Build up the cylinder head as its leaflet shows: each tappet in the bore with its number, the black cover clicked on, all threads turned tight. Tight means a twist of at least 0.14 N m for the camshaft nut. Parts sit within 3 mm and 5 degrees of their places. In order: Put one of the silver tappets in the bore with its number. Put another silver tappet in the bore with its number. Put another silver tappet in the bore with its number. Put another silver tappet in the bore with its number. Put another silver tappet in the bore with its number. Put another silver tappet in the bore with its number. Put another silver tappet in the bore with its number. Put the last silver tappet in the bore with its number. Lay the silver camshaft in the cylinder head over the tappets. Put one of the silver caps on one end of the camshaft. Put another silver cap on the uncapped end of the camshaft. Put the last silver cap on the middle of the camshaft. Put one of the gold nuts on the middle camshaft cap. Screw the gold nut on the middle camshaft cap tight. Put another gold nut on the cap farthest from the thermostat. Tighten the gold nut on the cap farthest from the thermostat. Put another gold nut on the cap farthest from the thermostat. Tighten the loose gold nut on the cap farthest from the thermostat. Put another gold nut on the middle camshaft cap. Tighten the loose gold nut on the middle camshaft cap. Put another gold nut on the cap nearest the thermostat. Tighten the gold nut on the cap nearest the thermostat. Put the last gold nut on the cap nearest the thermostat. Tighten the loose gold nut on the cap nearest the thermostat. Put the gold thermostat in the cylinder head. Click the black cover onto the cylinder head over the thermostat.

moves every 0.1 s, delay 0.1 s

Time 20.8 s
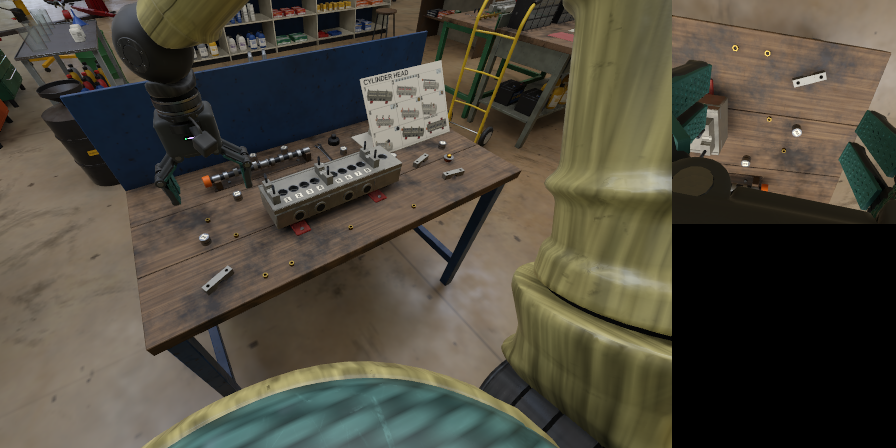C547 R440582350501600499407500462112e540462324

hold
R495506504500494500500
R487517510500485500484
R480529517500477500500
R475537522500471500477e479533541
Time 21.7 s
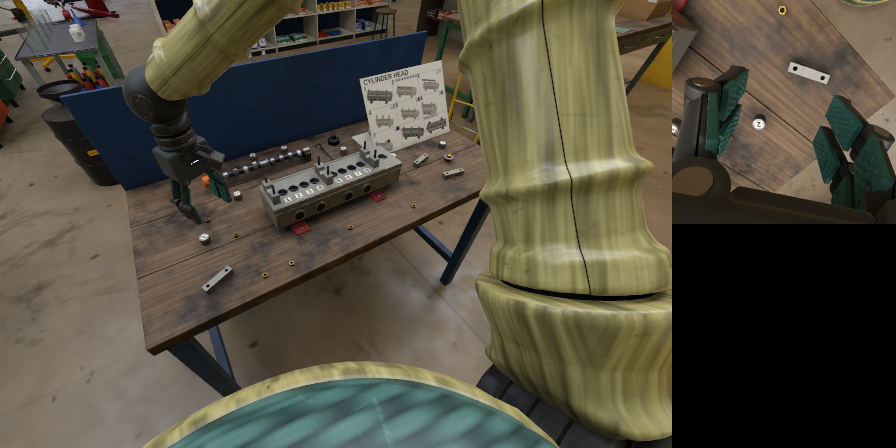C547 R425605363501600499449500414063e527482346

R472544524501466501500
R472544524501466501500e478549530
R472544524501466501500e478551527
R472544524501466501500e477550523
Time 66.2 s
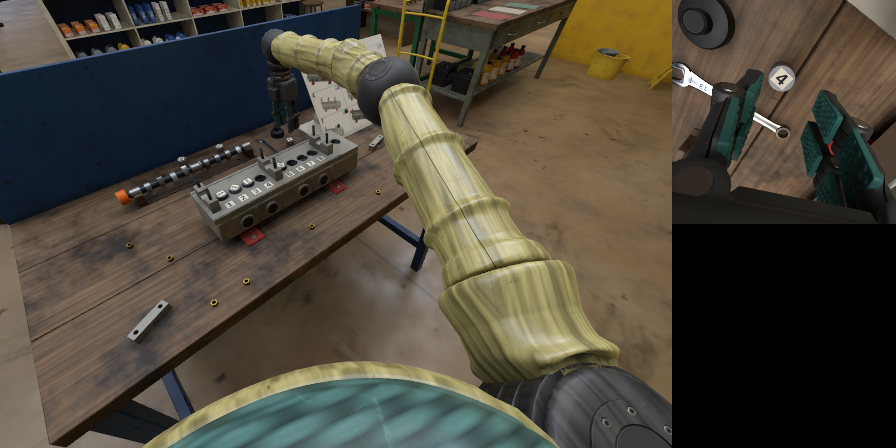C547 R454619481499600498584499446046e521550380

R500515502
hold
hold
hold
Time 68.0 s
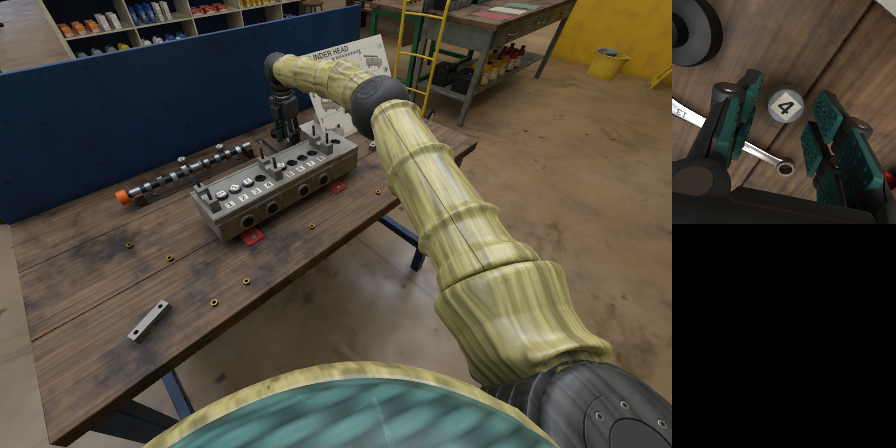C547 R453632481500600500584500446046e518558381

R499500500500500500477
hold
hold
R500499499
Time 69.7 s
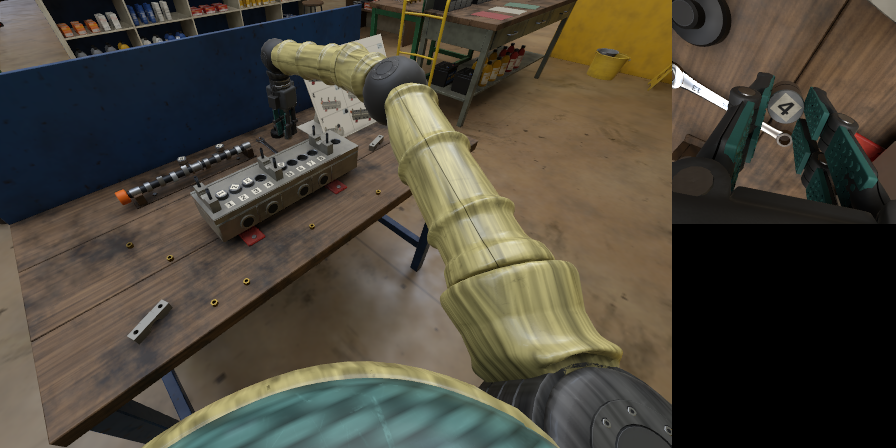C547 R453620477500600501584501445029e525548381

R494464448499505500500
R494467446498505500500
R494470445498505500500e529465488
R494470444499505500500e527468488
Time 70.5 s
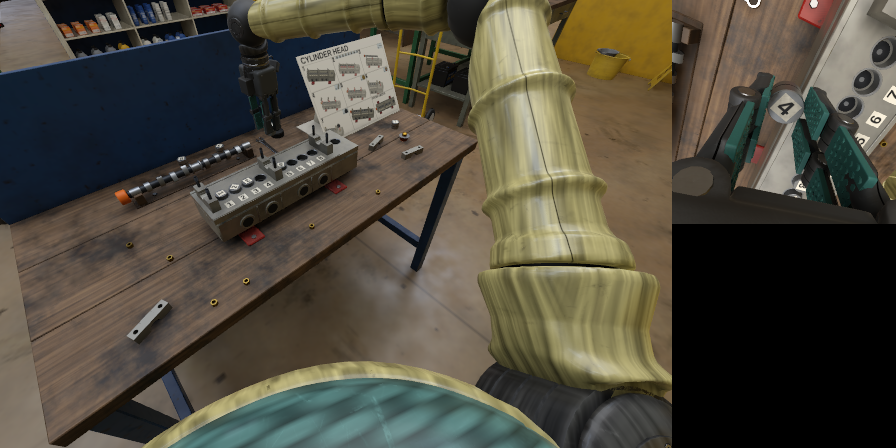C547 R448592432500600501575501434029e551514371

R493488441499505500500
R494503444499505500500
R495523459499504500500
R497538476e499508505
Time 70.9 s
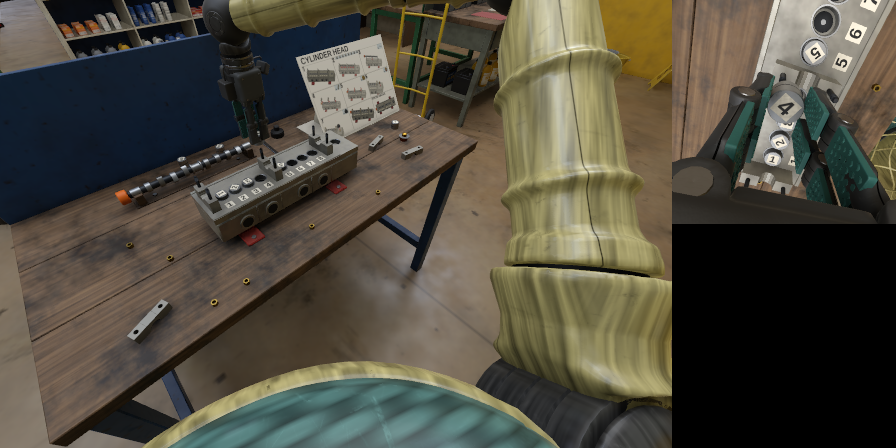C547 R446587407500600501569501428029e556503365

R498539489498501500500e498515509
R499530497e497512507
R500514499e498506504
hold
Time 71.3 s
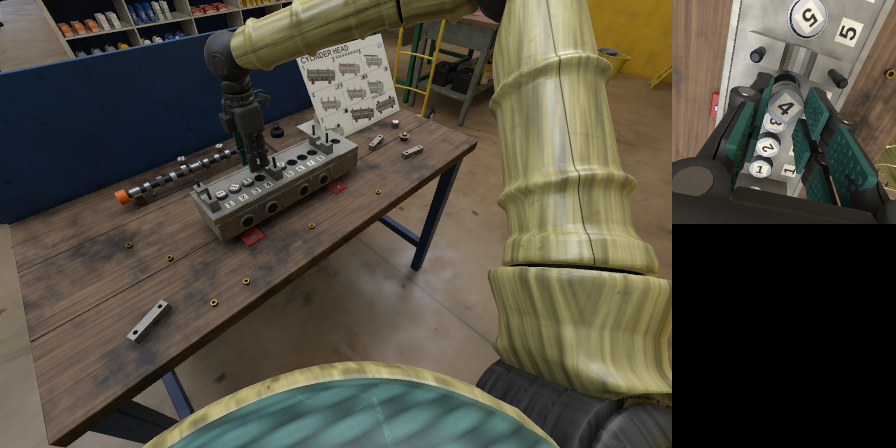C547 R445602400500600500567500426029e555507367

R500499499
hold
hold
R499501500
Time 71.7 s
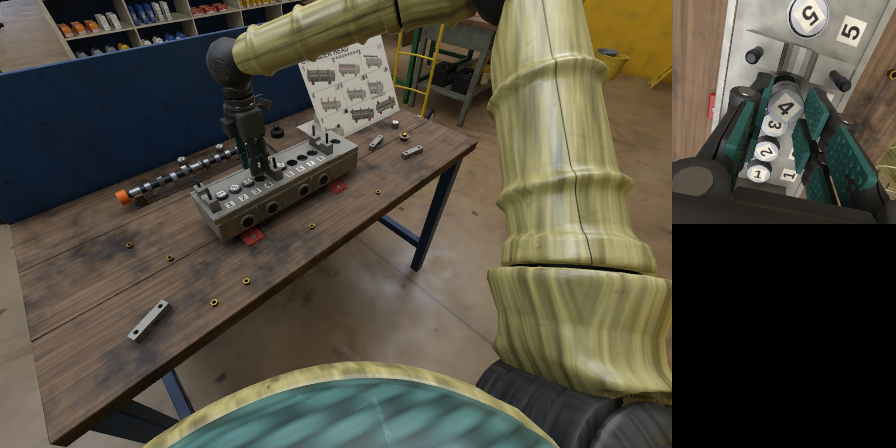C547 R445603400500600500567500426029e555508367

R499503500
R499505501
R500505500
R500505500
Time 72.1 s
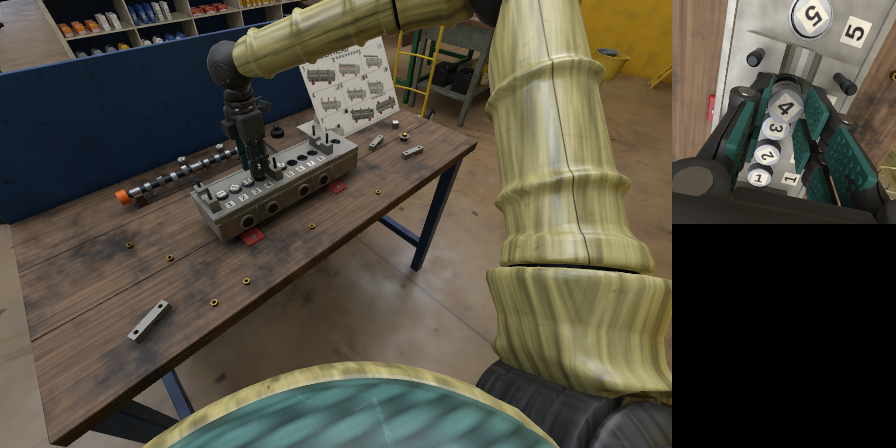C547 R445605401500600500567500426029e555508368

R500505500
R500505500
R500505499
R499505499
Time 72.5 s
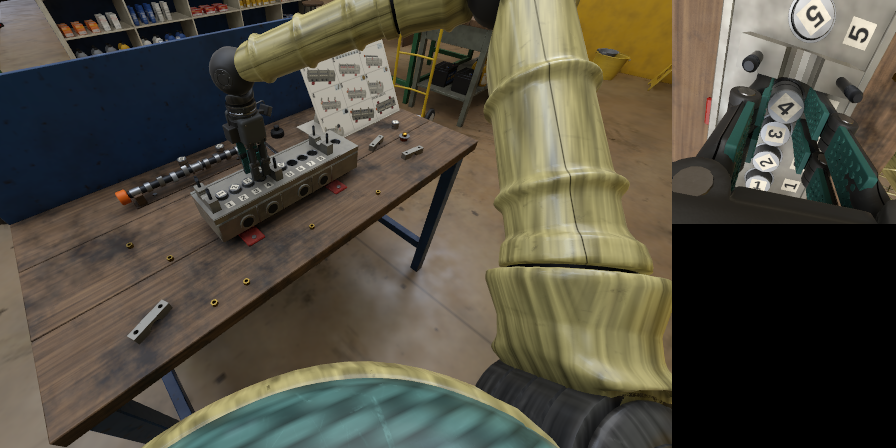C547 R445607401500600500567500426029e555509368

R499505500
R500506500
R500505500
R500505500
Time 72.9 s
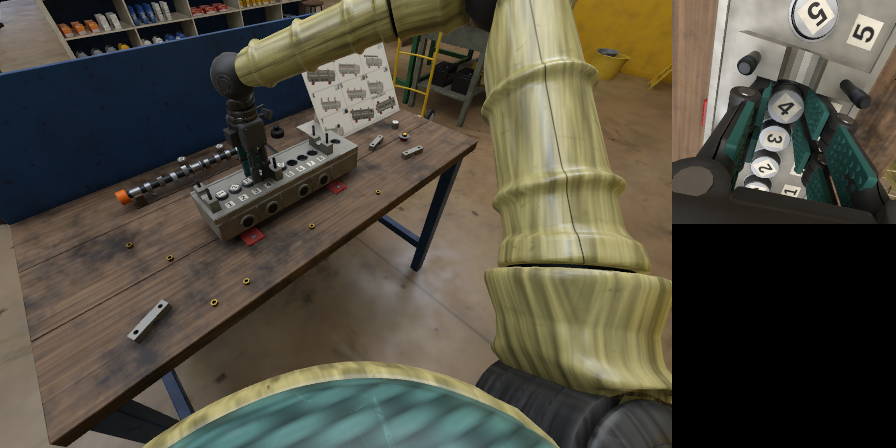C547 R445610400500600500567500426029e554510369

R500504500
R500503500
hold
hold
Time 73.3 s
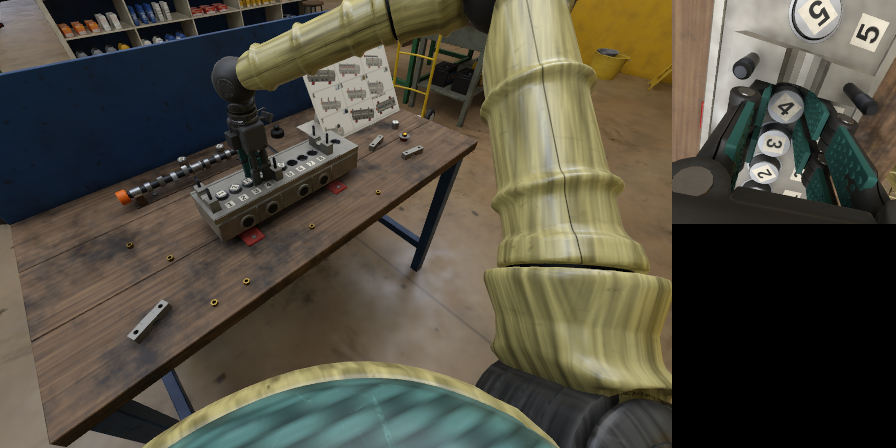C547 R445611401500600500567500426029e554510369

R500500500500500500510
R500500500500500500507
hold
hold
R499492500
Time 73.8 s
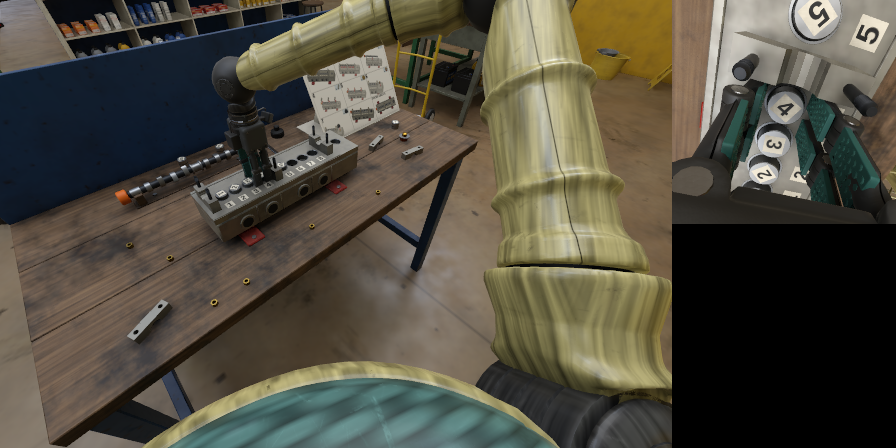C547 R445611401500600500567500426036e554510369

R499479500e505494496
R500466499e507489493
R501458499e507485491
R500459499e505485491
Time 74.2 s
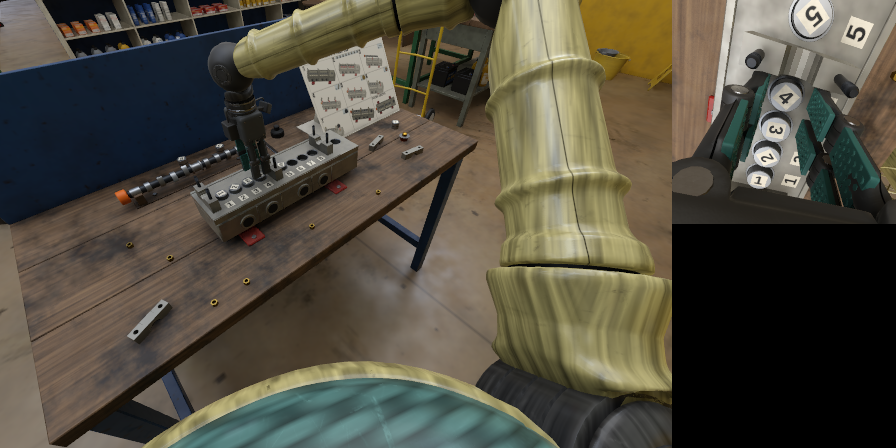C547 R445603401500600500567500426036e555508367

R499468500e503489493
R499480500
hold
hold
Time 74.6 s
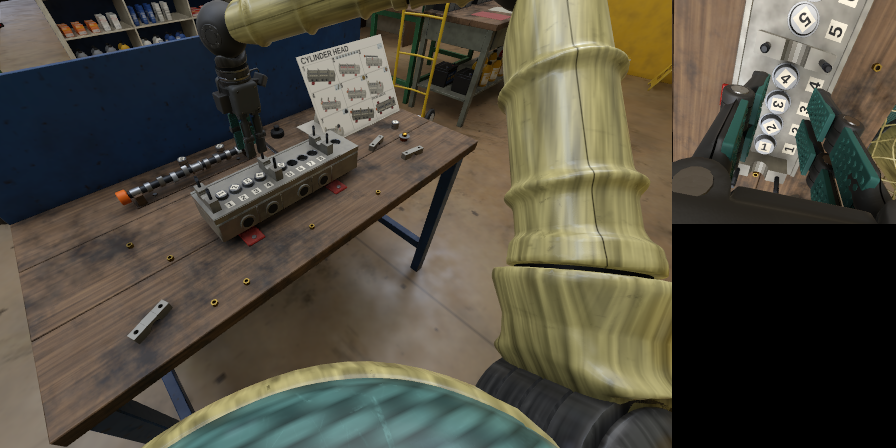C547 R445588401500600500567500426036e557502364

R499500500
hold
hold
B501500500
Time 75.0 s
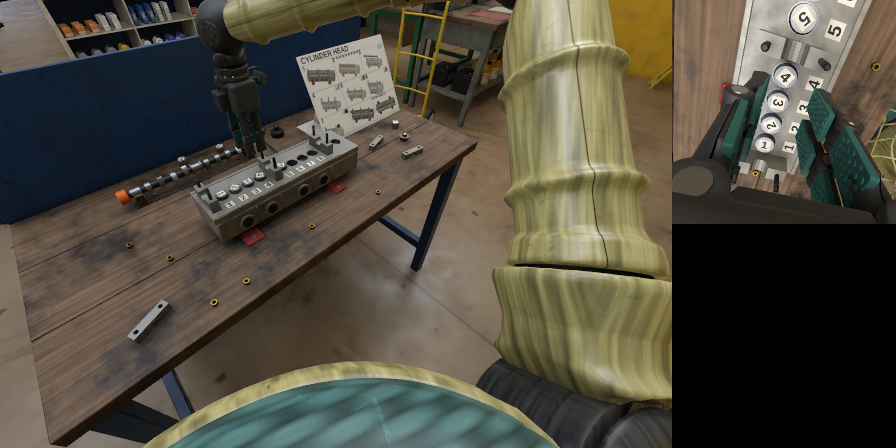C547 R445588401500600500568500426036e557502364

R500500500 B509500500
B523500500
R499502503500500500500 B536500499
B543500499
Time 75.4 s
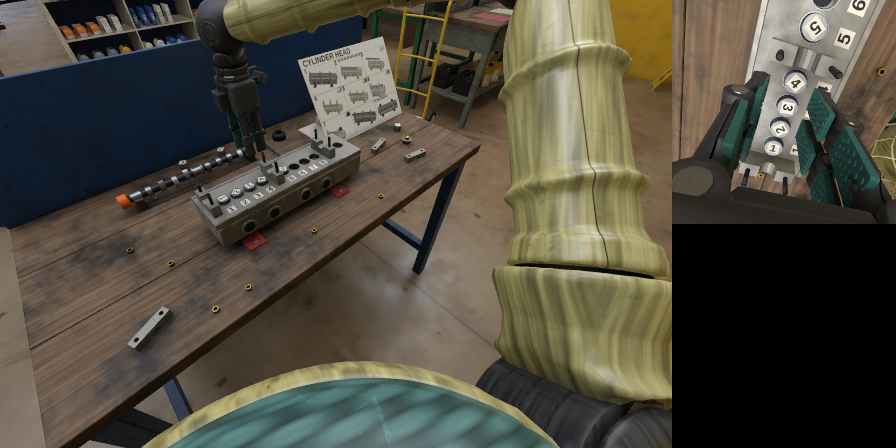C547 R445588401500600500568500426036e557502364

B541500499
B531500499
B516500500
hold
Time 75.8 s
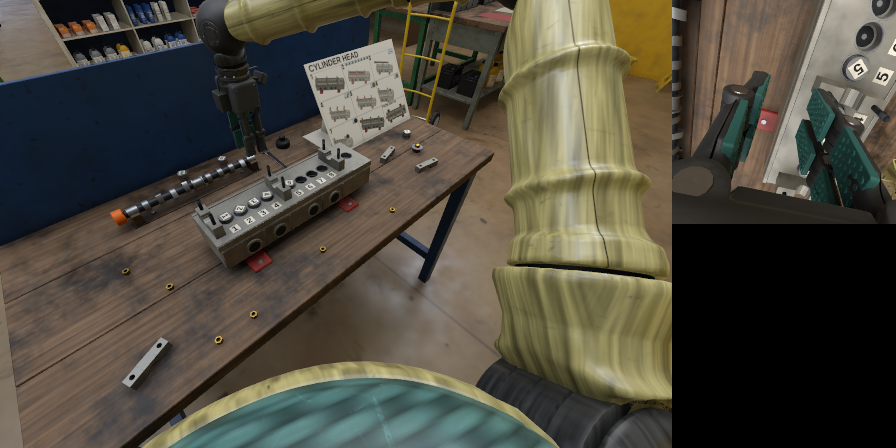C547 R445589400500600500568500426036e558502362

hold
hold
R499502501
hold
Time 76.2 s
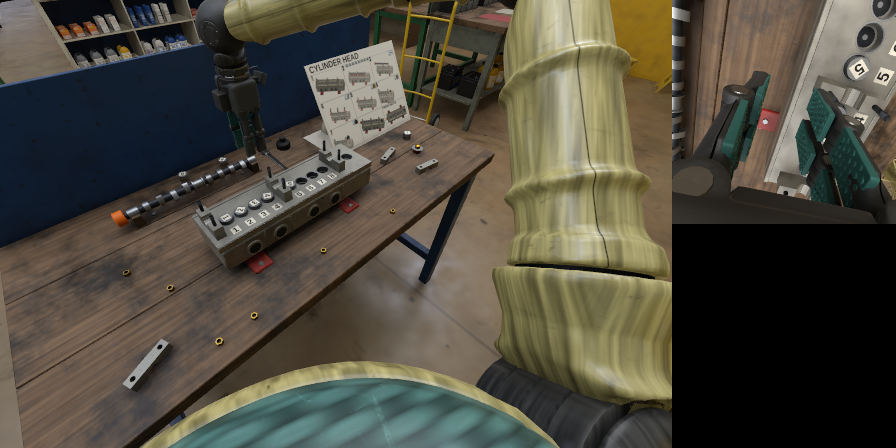C547 R445588401500600500568500426036e557502364

hold
hold
hold
R491504510
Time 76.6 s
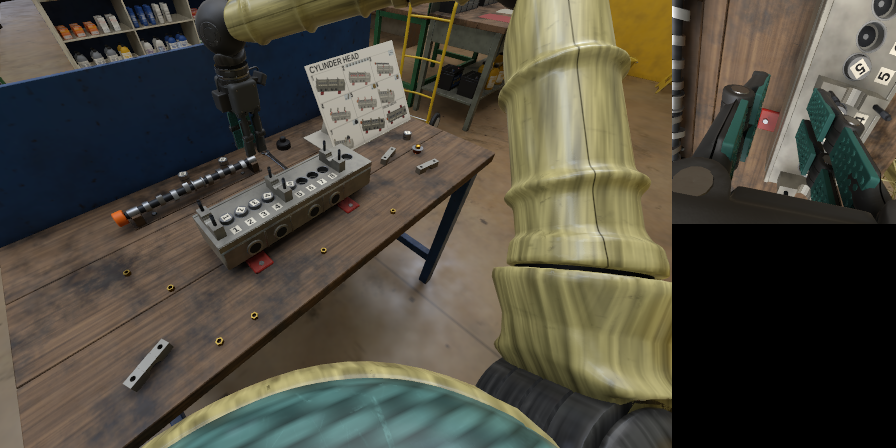C547 R445588401500600500568500426036e557502364

R481509521500500500503
R472515531
R467519537500500500503e460523514
R464522541e455529514
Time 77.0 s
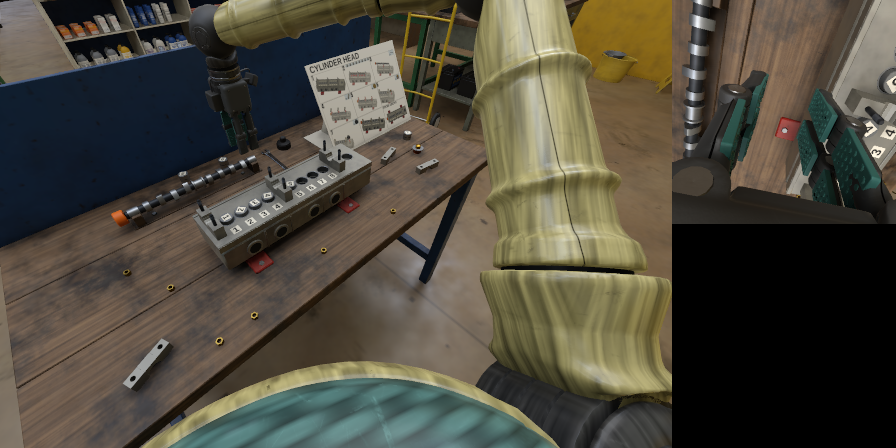C547 R436593411500600499568499426042e548506367

R463524543501500500503e451531512
R461525543e449534510
R461525543e447537507
R462527543e444542504
